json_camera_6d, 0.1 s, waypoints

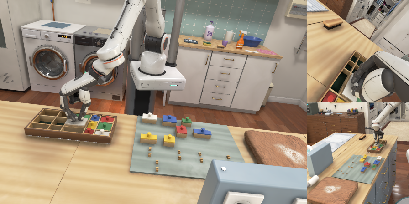R -313 59 874, -10 89 45, -99 -7 -8, 4, tips 22 53 176, 34 77 178, 9 78 178, -14 61 79, -31 60 72. Base. Camera 579, 12 -87 -48
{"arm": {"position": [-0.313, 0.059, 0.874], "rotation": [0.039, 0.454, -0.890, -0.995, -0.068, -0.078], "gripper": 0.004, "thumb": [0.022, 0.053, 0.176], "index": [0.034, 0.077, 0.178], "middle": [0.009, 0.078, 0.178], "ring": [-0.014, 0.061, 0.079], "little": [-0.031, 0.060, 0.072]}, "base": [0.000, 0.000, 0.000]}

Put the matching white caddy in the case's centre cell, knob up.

{"arm": {"position": [-0.313, 0.063, 0.876], "rotation": [0.040, 0.453, -0.891, -0.995, -0.068, -0.079], "gripper": 0.000, "thumb": [0.023, 0.070, 0.170], "index": [0.032, 0.070, 0.175], "middle": [0.008, 0.070, 0.174], "ring": [-0.014, 0.061, 0.079], "little": [-0.031, 0.060, 0.072]}, "base": [0.000, 0.000, 0.000]}
